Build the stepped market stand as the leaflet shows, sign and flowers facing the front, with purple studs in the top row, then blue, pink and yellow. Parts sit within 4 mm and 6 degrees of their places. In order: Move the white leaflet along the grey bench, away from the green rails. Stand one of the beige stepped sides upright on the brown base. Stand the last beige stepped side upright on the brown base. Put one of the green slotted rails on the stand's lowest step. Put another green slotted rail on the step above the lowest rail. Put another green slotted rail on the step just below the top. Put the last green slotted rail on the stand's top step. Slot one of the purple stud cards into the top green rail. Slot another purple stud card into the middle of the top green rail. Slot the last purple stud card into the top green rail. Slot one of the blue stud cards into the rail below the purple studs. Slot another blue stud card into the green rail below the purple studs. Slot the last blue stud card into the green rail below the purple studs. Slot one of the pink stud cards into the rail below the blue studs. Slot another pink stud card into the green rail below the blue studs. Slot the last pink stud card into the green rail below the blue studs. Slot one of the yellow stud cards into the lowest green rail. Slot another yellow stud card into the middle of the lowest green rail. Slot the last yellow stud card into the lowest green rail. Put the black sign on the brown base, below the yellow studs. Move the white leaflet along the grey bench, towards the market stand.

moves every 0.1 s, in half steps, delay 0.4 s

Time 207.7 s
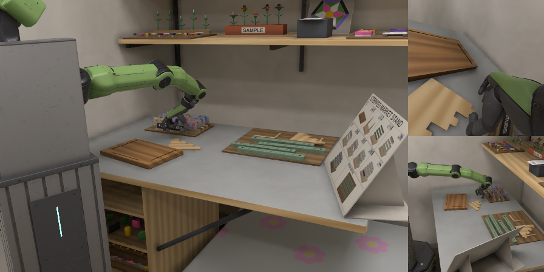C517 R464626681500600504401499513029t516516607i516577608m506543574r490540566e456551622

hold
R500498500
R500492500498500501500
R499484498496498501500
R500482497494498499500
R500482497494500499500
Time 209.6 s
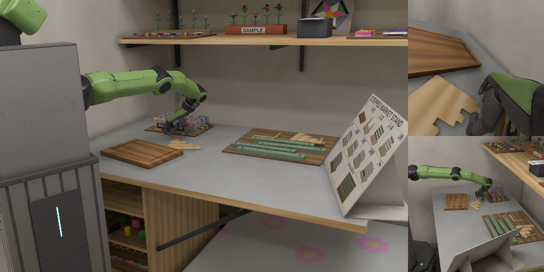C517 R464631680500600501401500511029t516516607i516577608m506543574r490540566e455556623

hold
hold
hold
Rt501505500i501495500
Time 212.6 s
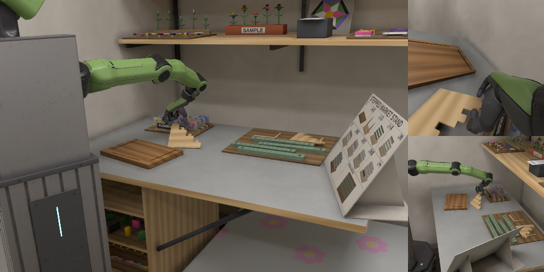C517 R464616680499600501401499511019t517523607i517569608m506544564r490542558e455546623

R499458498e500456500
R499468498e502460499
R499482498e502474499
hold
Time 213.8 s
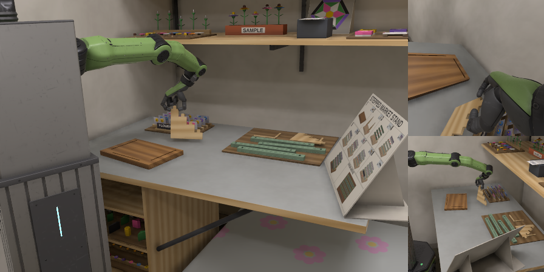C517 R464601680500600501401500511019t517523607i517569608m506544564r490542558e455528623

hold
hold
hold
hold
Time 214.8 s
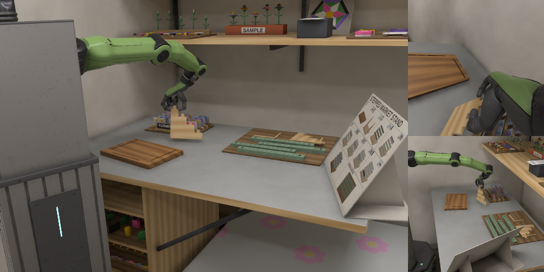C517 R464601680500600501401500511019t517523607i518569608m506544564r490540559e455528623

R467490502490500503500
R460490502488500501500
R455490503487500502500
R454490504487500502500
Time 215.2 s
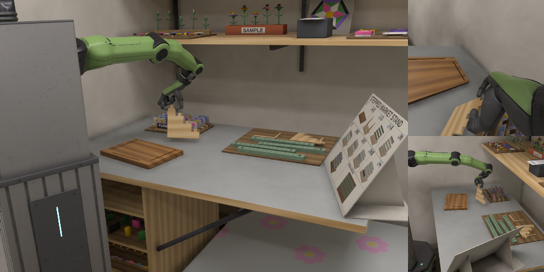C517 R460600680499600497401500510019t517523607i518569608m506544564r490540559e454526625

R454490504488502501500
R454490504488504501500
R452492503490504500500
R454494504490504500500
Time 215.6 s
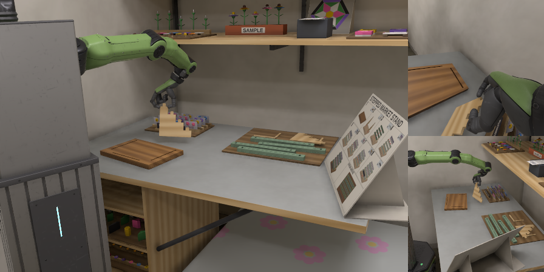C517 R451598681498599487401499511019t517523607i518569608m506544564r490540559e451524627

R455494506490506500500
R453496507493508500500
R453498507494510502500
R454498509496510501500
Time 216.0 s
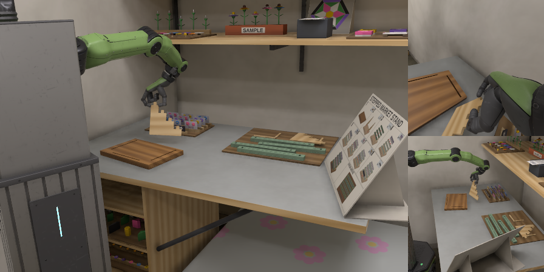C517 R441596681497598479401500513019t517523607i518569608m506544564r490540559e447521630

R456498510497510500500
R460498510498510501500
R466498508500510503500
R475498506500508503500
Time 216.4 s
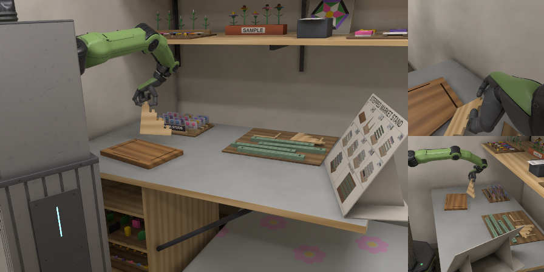C517 R431595683496596474402501519019t517523607i518569608m506544564r490540559e445518631

R480498507500506500500
R484498505500506500500
R488498504
R496500501501502502500
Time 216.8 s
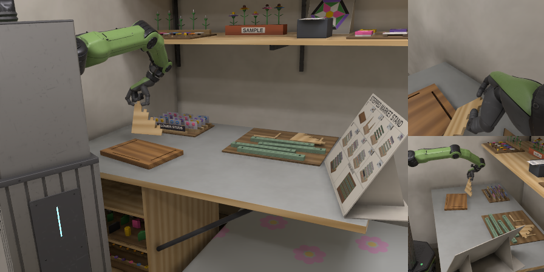C517 R422595685493596473404501526019t517523607i518569608m506544564r490540559e443516632

hold
hold
hold
hold
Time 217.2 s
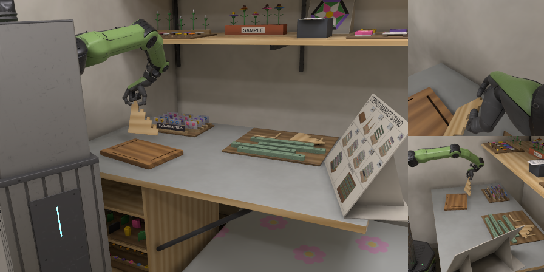C517 R419595686492596473404500530019t517523607i518569608m506544564r490540559e443515632

R500492500
R500480500e498482501
R499468498e498466501
R498458497e498456501
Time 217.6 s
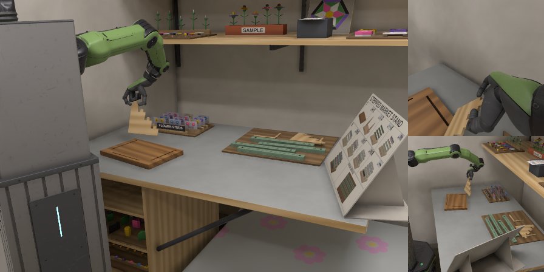C517 R419595686492596473405500530019t517523607i518569608m506544564r490540559e443515632

R500450497e498456501
R500444500e498454501
R499446498e498454501
R499454498e498456501
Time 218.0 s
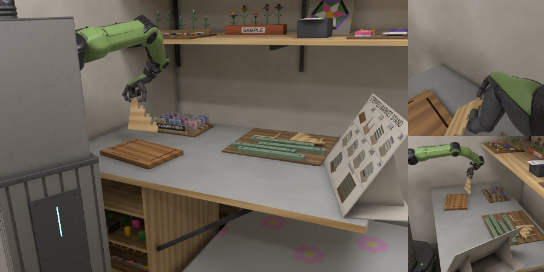C517 R419590686491596473405500530019t517523607i518569608m506544564r490540559e443511632

R500454497e498456501
R500456497e498456501
R500454497e498456501
R498454497e498456501
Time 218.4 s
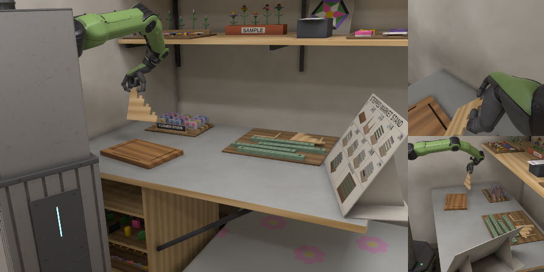C517 R419578686491596473404499530019t517523607i518569608m506544564r490540559e443501632

R499452498e498456501
R499454498e498456501
R500454497e498456501
R500460497e500458500
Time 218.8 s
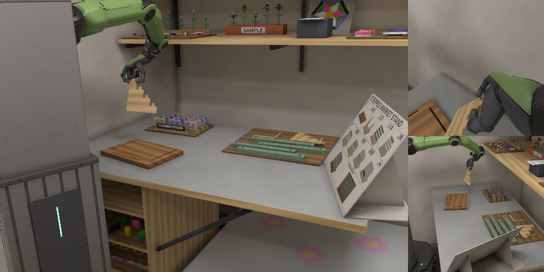C517 R419569686491596473404500530019t517523607i518569608m506544564r490540559e443491632

R500470497e500462500
R499484498e500478500
hold
hold
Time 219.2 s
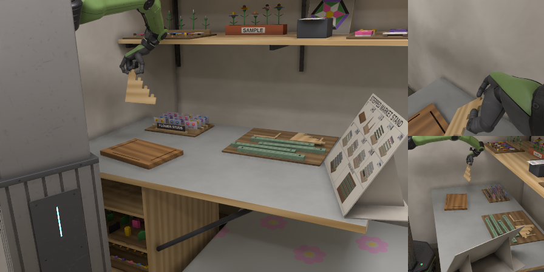C517 R419559686491596473404500530019t517523607i518569608m506544564r490540559e443481632

hold
hold
hold
R500502497500502500500
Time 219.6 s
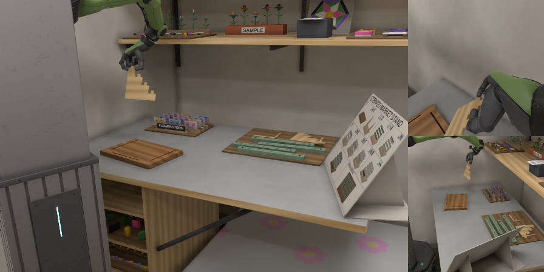C517 R419556685492596473405500530019t517523607i518569608m506544564r490540559e444476632

R504508495500504503500
R507516492500508503500
R510522493501510504500
R512526493505510506500
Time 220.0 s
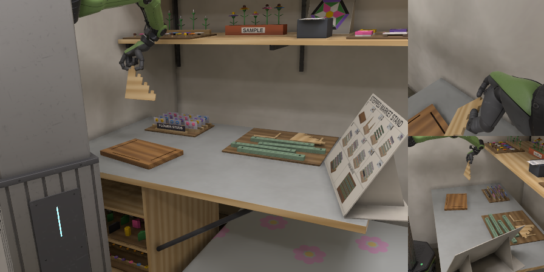C517 R419556686492596473405500530019t517523607i518569608m506544564r490540559e443476632

R514532495509512506500
R513538498512512503500
R516544498517510503500
R517546500521510502500
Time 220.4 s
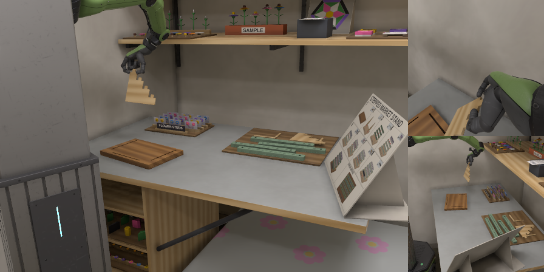C517 R421560684487596475407497536019t517523607i518569608m506544564r490540559e446478630

R517546503522510499500
R515540504520508497500
R511532502518506497500
R508526501515504497500
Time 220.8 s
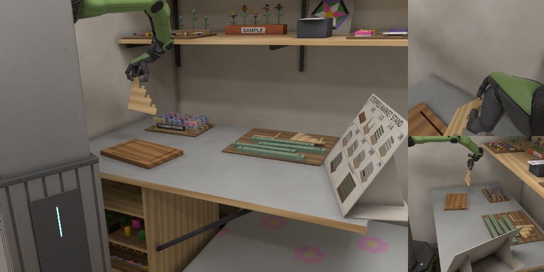C517 R424569684482597486410490542019t517523607i518569608m506544564r490540559e453483626

R508522501512504496500
R507514502510502497500
R504510502506502498500
hold
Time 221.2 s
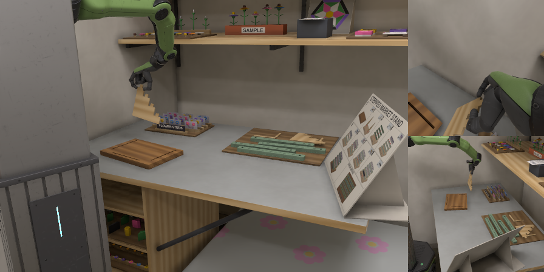C517 R427578685483599501412485546019t517523607i518569608m506544564r490540559e458489621

hold
hold
B497500495
B491500482
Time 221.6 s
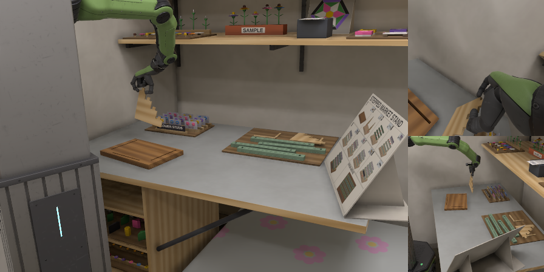C517 R429581686485599507413484546019t517523607i518569608m506544564r490540559e460492618

B484500468
R508498494 B482501464
B486500472
hold
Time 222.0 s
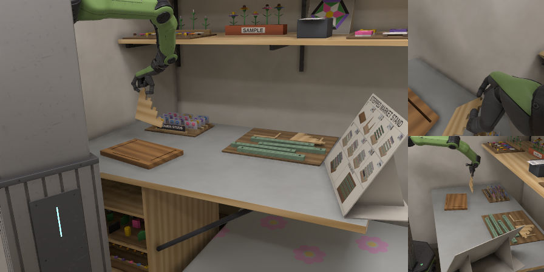C517 R430581685486599507413484547019t517523607i518569608m506544564r490540559e461492618

R488500508
hold
hold
hold
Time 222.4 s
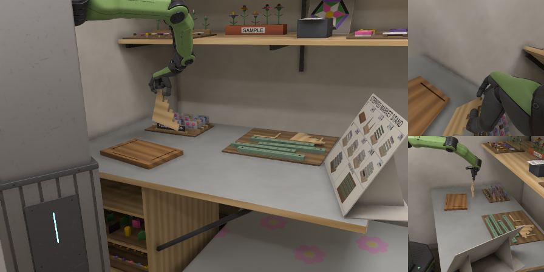C517 R451580672486599509418483555019t517523607i518569608m506544564r490540559e473492604

hold
hold
hold
hold
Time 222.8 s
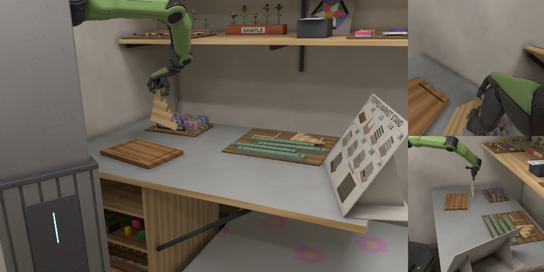C517 R448581674486599508418484554019t517523607i518569608m506544564r490540559e473492604

hold
R503494500
R504492507
R506492513500504497500
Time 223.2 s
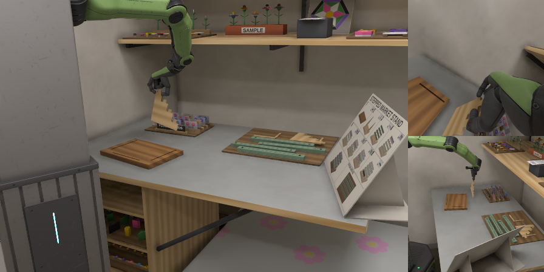C517 R448581674486599508418484555019t517523607i518569608m506544564r490540559e473492604

R512494516502506493500
R520496519503510492500
R526500523503514489500
R527502527506516486500
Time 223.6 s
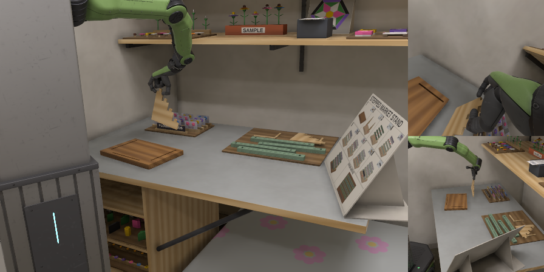C517 R449580675486599509418484555019t517523607i518569608m506544564r490540559e473492604

R530504530508518485500
R530506530508522485500
R528506528508522485500
R527504524509522484500
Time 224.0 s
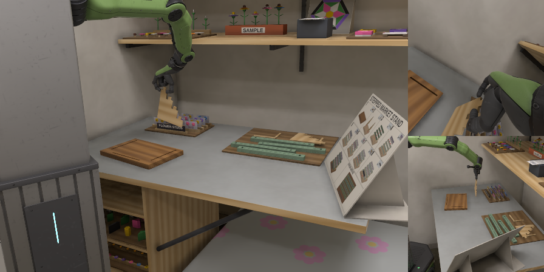C517 R454579680494599512422488561019t517523607i518569608m506544564r490540559e472490605

R524504521508522485500
R522506518509522486500
R519508515511522488500
R515508511510522491500
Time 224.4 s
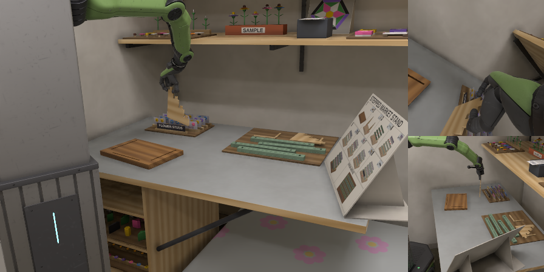C517 R461581686508598517432493573019t517523607i518569608m506544564r490540559e471490606

R511508506509524492500
R506508500510524493500
R499510496510524493500
R491510490511526498500
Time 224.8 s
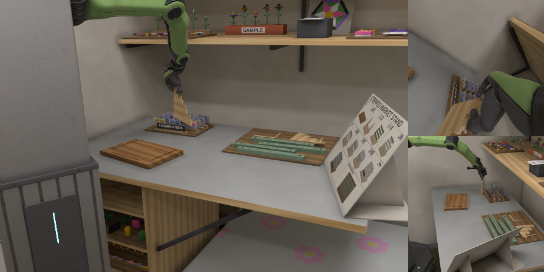C517 R466582690521595522444493583019t517523607i518569608m506544564r490540559e471489606

R484510485511524501500
R477508483510524505500
R471506480510524508500
R464504481511522509500
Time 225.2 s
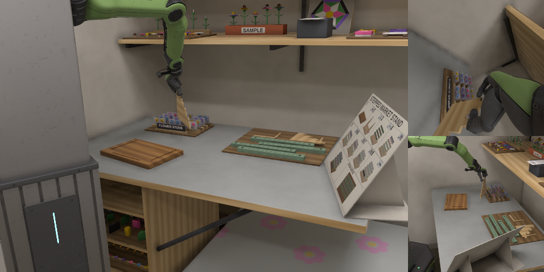C517 R468584690529593524460489591019t517523607i518569608m506544564r490540559e472491605

R460502479512522511500
R459498481511522512500
R458498484509522513500r500499501
R458496489509522513500
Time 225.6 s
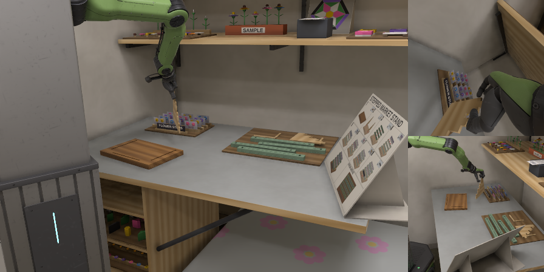C517 R462586686530592526478480596019t517523607i518569608m506544564r490540559e474495601

R459494494509522513500
R461492495508522512500r500499501
R462492497507522510500
R465492497504524510500
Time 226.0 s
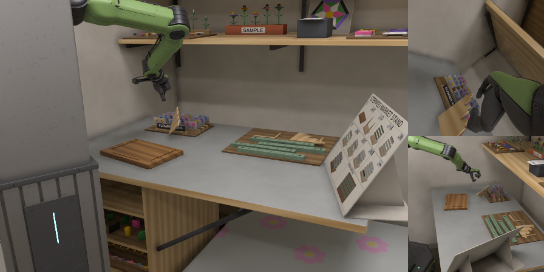C517 R453585682526592529497471596015t517525606i518564607m506544564r490540560e477505595

R466494498502524511500r500499501
R469498498498524510500
R468500497497526508500
R468504494492524510500r501499501
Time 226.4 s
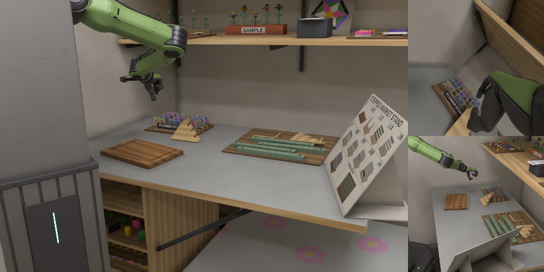C517 R445584681523593529516467593014t517525606i518564607m506544564r490539561e474519590

R466508493488522508500
R467512490487522506500
R465514488484520506500r500499501
R464516487481518506500
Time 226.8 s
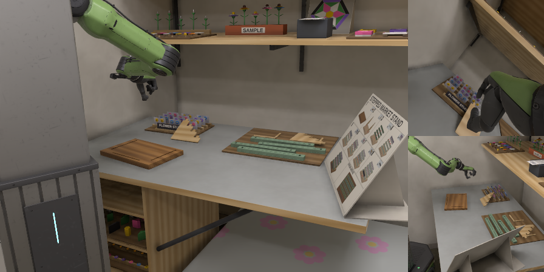C517 R437584680520595524536470588014t517525606i518564607m506544564r490538562e466534589

R461518484478516506500
R460520482477512504500r500499501
R463520482477510504500
R468518483480508505500
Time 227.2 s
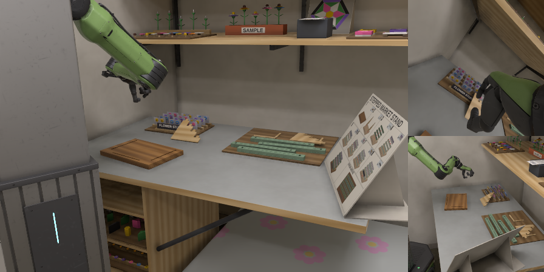C517 R430587677518598510551482584014t517525606i518564607m506544564r490536563e454545591

R475518485484506503500r500499501
R481518488489504502500
R486516491491502502500
R492514494494502503500r500499501
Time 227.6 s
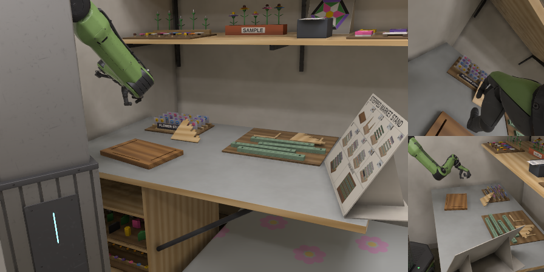C517 R421591673514599491559499580014t517525606i518564607m506544564r490535564e442552594

R497510497
hold
Rr500499501
hold
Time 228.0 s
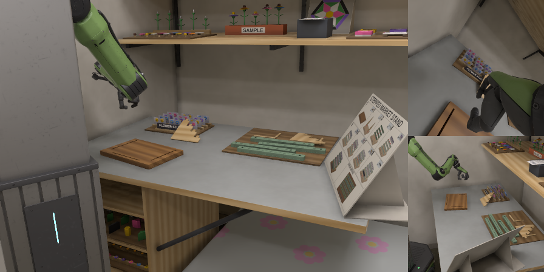C517 R417595670511598483561507579014t517525606i518564607m506544564r490534565e436554595

hold
Rt500499501i499501502
Rt501494509i498509512m500500501r500501500
R500500500t502485516i497525518m500499505r500502500
Rt499470516i498534514m500498508r500504500
Rt499472510i499528506m500499508r500505501
Rt499478502m500500506r500505501
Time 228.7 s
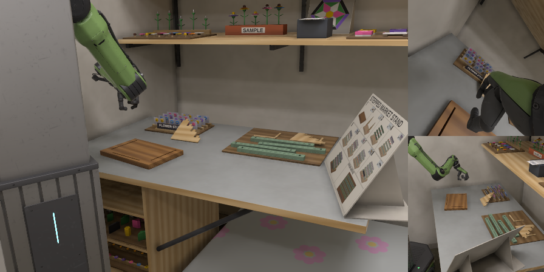C517 R417596670511598482562507578015t517525606i518564607m506544564r490533566e435555595

Rt498490499i500505500m500501503r500503500
Ri500503499
hold
R503490506501498499500t499508501i500490501
